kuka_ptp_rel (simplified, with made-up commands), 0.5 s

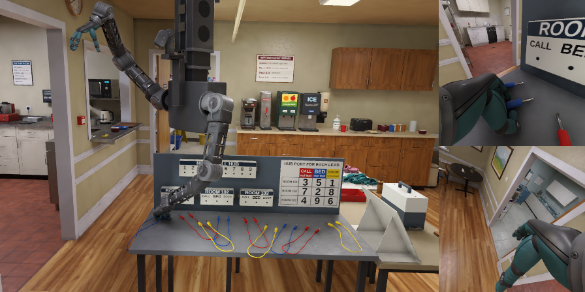R joints 152 44 -101 81 -74 99 -143, 470 -252 955, 0 0 -100, 100 0 0, 96, tips 15 -12 123, 21 106 124, 4 106 125, -13 107 122. L joints 13 8 -89 61 77 -23 -34, 100 -134 -1, -48 -15 -86, -28 96 0, 15, tips 17 -26 107, 17 -68 108, 6 -43 74, -10 -40 66. Torso joints 628. Base. Camera 1171 1366 812, -70 -69 -19, -71 71 3

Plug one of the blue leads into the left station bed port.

L: PTP_REL {A1 -0.24, A2 -0.27, A3 0.09, A4 -0.66, A5 0.62, A6 0.14, A7 -0.93}
L: GRIP(14.9)
